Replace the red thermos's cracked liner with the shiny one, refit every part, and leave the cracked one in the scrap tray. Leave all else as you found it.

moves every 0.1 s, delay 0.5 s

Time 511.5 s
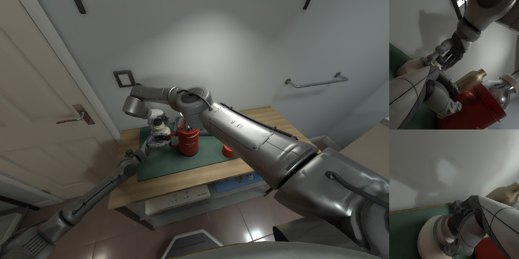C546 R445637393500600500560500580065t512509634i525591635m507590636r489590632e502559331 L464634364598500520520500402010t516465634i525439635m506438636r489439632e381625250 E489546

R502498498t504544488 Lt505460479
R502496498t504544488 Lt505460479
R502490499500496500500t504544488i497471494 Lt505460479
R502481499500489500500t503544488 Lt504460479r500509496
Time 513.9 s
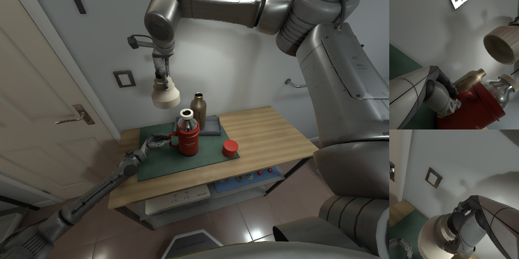C546 R471558379500600501461499592061t512512634i526590635m506590636r488583632e568509338 L465633363598500520520500402008t516463634i520439635m507438635r489439631e380624251 E489546

R509516495499487500500t502544488 Lt501460479
Rt502544488 Lt501460479
R500501499t502544488 Lt500460479
Rt502544488 Lt500460480
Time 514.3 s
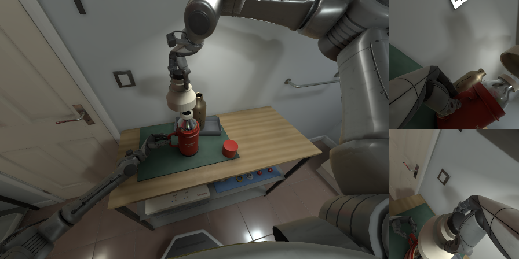C546 R489559370500600501439499579061t512512634i526590635m506590636r488583632e590513334 L464633363598500520520500402008t516463634i520439635m507438635r488439631e380624251 E489546

R501499498t502544488 Lt500460480
Rt502544488 Lt500460479
Rt502544488 Lt500460479
R499499498t502544488 Lt499460479
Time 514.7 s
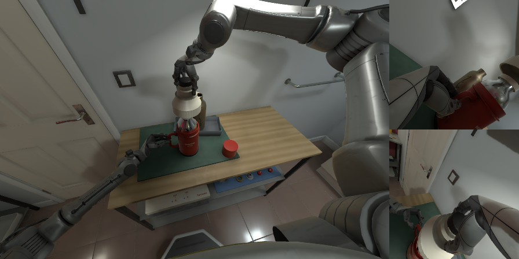C546 R491563369499600500430499572061t512512634i526590635m506590636r488583632e595518333 L464634363598500520520500402008t516463634i520439635m507438635r488439631e380624251 E489546

Rt502544488 Lt499460479
Rt502544488 Lt499460479
Rt502544488 Lt499460479i500523489
Rt502544488m500483496 Lt499460479r500508496
R501499499t501544488 Lt498460479i499522490
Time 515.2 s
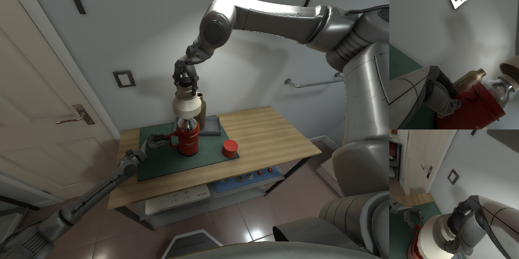C546 R491564369499600500430500572061t512512634i526590635m506590636r488583632e594518333 L464633363598500520520500402008t516463634i520439635m507438635r488439631e380624251 E489546

R501501498499500500500t501544488 Lt499460480i496517493
R500503498t501544488 Lt499460480i495515494
R500506498t501544488 Lt499460480r501507497
R500510498t501544488 Lt499460479i496518492m498512494
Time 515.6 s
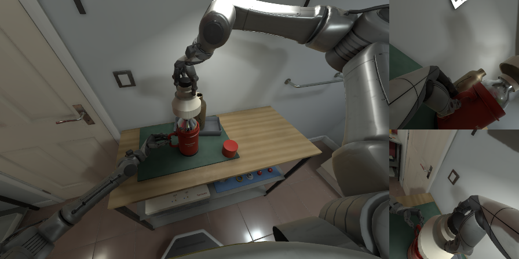C546 R491564369500600500430500572061t512512634i526590635m506590636r488583632e594518333 L464634363598500520520500402008t516463634i524439635m507438635r488439631e380624251 E489546

R501516498t501544488 Lt499460479
R501521498t501544488 Lt498461479i497519491
R501524499t501544488 Lt498461480i498521491m500512495
R500526499t501544488 Lt498461480m500511495
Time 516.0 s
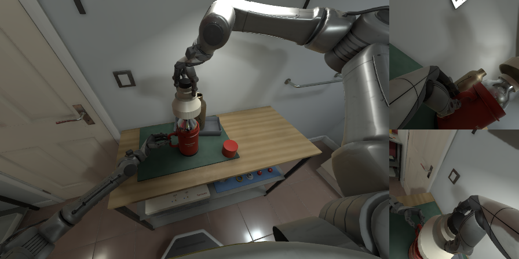C546 R491565369500600499430500572061t512512634i526590635m507590635r488583632e594518333 L464634363598500520520500402008t516463634i525439635m507438635r488439631e380624251 E489546

R500526498t501544488 Lt498461480i496517493
R501526498t501544488 Lt499460480i493514495m499512495
R501524499t501544488 Lt499460480i493514494
R500522499t501544488 Lt498461480i494517492m499512494
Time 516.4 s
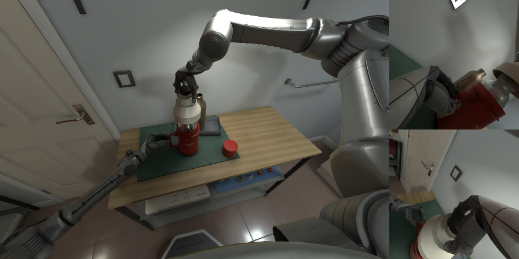C546 R491575369500600499430501572061t512512634i526590636m507590635r488583632e595523335 L464634363598500520520500402008t516463633i526439635m506438635r489438631e380624251 E489546

R500517498t501544488 Lt498461480i495519491
R501512498t501544488m500484497 Lt498461480
Rt501544488 Lt498461480
R501501498t501544488 Lt498461480i494518492
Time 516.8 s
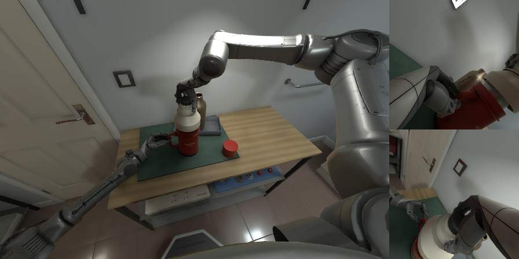C546 R491586369499600499430500572061t512512634i526590635m507590635r488583632e595528336 L464634363598500520520500402008t517462633i527438636m506438636r489438631e380624250 E489546

Rt501544488 Lt498461480i494517493
Rt501544488 Lt498461480i494518492
Rt501544488 Lt498461480i496520491
R500501499500506500500t501544488 Lt498461480
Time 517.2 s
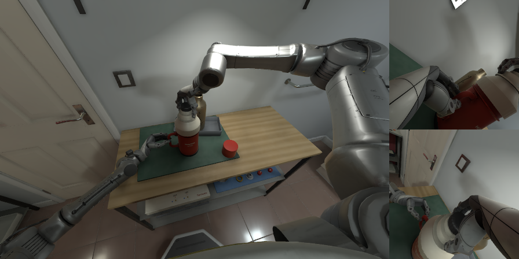C546 R491592368499600499430500572061t512512634i526590635m507590635r488583632e595531337 L464634363598500520520500402008t516462633i528439635m505438635r489438631e380624251 E489546

R500501499500513500500t501544488 Lt498461480
R500501498499525500500t501544488 Lt498461480i494518492
R500501498499537499500t501544488 Lt498461480i493517493
R500501499500545499500t501544488e460486511 Lt498461480i493517492
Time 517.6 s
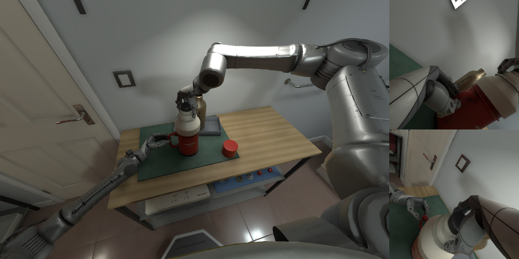C546 R491592369499600499430500572061t512512634i526590635m507590635r488583632e595531337 L464634364598500520520500402008t516462633i526438636m505438635r489438631e380624251 E489546

R500501499500550498500t501544488 Lt498461480i494519491
R500501499499552498500t501544488 Lt498462480i496521490
R500501499499552498500t501544488 Lt497462480i497522490
R500502499499551498500t501544488e448496506 Lt497462480
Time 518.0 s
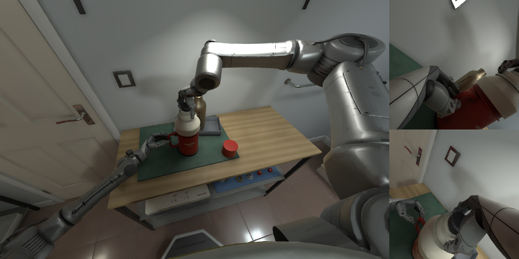C546 R491592369499600498453501588061t512512634i526590635m507590635r488583632e591529338 L464634364598500520520500402008t516462633i528439635m505438635r489438631e380624251 E489546

R500502498499551498500t501544488e447481499 Lt497461480i494519492
R501502498499552498500t501545488e447474494 Lt498461480i494518492m500511495
R501502499499552499500t501545488e450476491 Lt497461480i495519491
R501501500499552499500t501545488e456483490 Lt497461480i496521490
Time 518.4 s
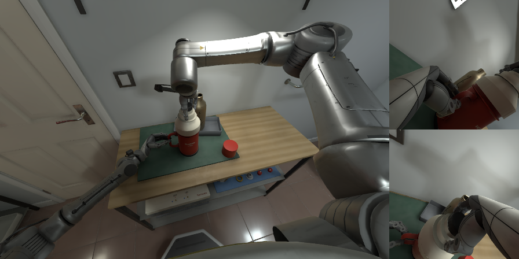C546 R491592369498600499534502594061t512512634i526590635m507590635r488583632e569524344 L465634364598500520520500402008t516463633i527439635m505438635r489438631e380624251 E489546

R502501500499552499500t501545488e463494493 Lt497461481i495520491
R502501500500552500500t502545488e473503497 Lt497461481i493518492
R502501500500552500500t502545488 Lt497461480i494519491
R503501500499552500500t502545488 Lt497461480i496521490
